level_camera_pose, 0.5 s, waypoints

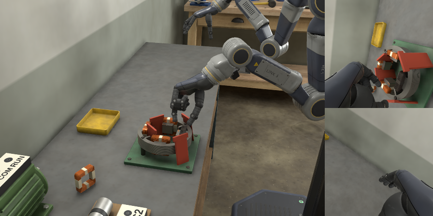R 164 392 1494, -17 97 -15, -98 -16 9, 96, tips 15 -12 123, 21 106 124, 4 106 125, -13 107 122, -28 104 102. L 62 463 834, -24 84 -48, 85 -5 -52, 18, tips 14 -24 125, 15 -70 126, 7 -43 74, -10 -40 66, -21 -39 59. Base. Camera 1394, 0 46 89, 100 -1 0
R541598624483597485402484509096t500500500i500500500m500500500r500500500l500500500 L515616459476584452585495448018t500500500i500500500m500500500r500500500l500500500 B500500500

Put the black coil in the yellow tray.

L517618465489584447598499478018r500500499
